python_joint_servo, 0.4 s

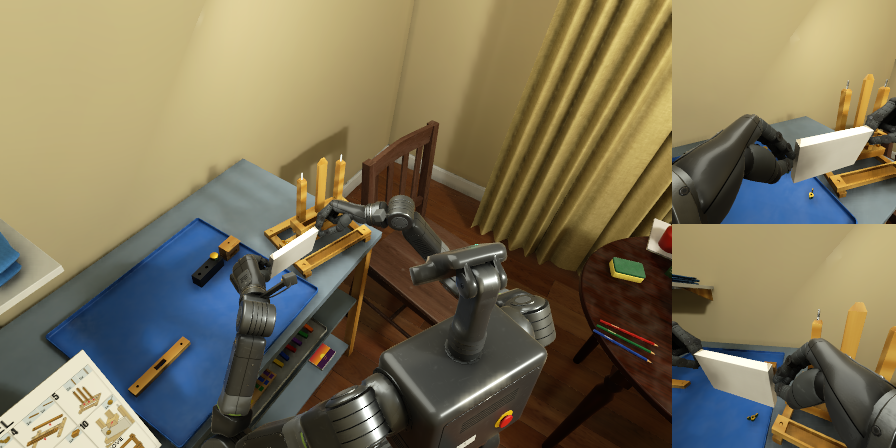R joints 57 17 -29 110 49 -67 44, 548 23 203, 10 72 -69, 90 23 37, 0, tips 14 39 123, 23 47 124, 6 49 125, -10 41 60, -21 40 54. L joints 35 40 -1 135 44 -76 60, 499 205 203, 44 -57 -69, -90 -24 -37, 0, tips 14 -40 124, 23 -48 124, 6 -49 125, -10 -41 60, -22 -41 55. Torso joints 196. Base. Camera -200 486 1137, 58 -39 -72, -50 -86 7
right.servo_j([0.994, 0.295, -0.499, 1.916, 0.850, -1.178, 0.764])
right.gripper.move(0.000)
right.move_thumb(0.014, 0.039, 0.123)
right.move_index(0.023, 0.047, 0.124)
right.move_middle(0.006, 0.049, 0.125)
right.move_ring(-0.010, 0.041, 0.060)
right.move_little(-0.021, 0.040, 0.054)
left.servo_j([0.617, 0.704, -0.022, 2.354, 0.766, -1.332, 1.043])
left.gripper.move(0.000)
left.move_thumb(0.014, -0.040, 0.124)
left.move_index(0.023, -0.048, 0.124)
left.move_middle(0.006, -0.049, 0.125)
left.move_ring(-0.010, -0.041, 0.060)
left.move_little(-0.022, -0.041, 0.055)
torso.move(0.196)
base.move(0.000, 0.000, 0.000)

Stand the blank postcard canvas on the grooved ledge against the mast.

right.servo_j([0.994, 0.290, -0.504, 1.918, 0.848, -1.177, 0.766])
right.move_thumb(0.015, 0.043, 0.122)
right.move_index(0.024, 0.050, 0.125)
right.move_middle(0.006, 0.048, 0.125)
right.move_ring(-0.011, 0.041, 0.060)
right.move_little(-0.020, 0.039, 0.055)
left.servo_j([0.620, 0.701, -0.028, 2.355, 0.764, -1.331, 1.045])
left.move_thumb(0.014, -0.044, 0.123)
left.move_index(0.024, -0.049, 0.124)
left.move_middle(0.006, -0.048, 0.124)
left.move_little(-0.021, -0.041, 0.055)
base.move(0.002, -0.014, -0.015)
